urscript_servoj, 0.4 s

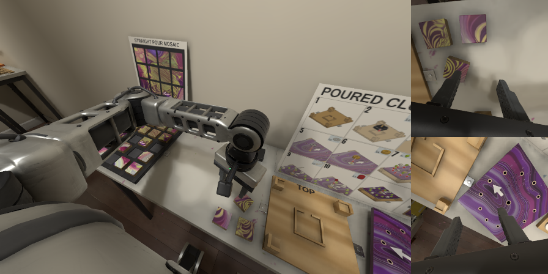R joints 78 87 -71 133 -85 96 3, 297 -324 131, 0 0 -100, 69 -72 0, 58. L joints 75 25 -83 121 78 -98 -104, 316 44 62, 0 1 -100, 32 95 1, 58. Torso joints 376. Base. Head 25 44. Camera 115 35 433, 65 30 -69, 42 -91 0
servoj([1.3672, 1.5195, -1.2369, 2.3284, -1.4878, 1.6708, 0.0465]) # right
rq_move(121) # right
servoj([1.3061, 0.4348, -1.4566, 2.1136, 1.3640, -1.7020, -1.8176]) # left
rq_move(121) # left
set_torso([0.376])
set_base([0.000, 0.000, 0.0000])
set_head([0.4361, 0.7665])

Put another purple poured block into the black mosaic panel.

servoj([1.3667, 1.5203, -1.2371, 2.3280, -1.4872, 1.6693, 0.0454]) # right
servoj([1.3101, 0.2807, -1.4812, 2.0216, 1.3472, -1.6968, -1.8690]) # left
set_base([0.000, 0.000, 0.0003])
set_head([0.4339, 0.7667])
